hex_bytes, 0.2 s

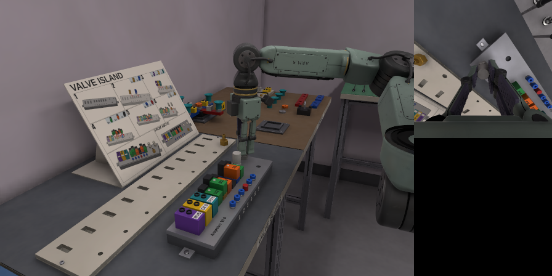R 96 354 794, 0 100 0, 36 0 -93, 21. Base. Camera 425, -1 38 93, 100 2 0

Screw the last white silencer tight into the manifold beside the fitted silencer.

8008008007F17F1809BDF800800800
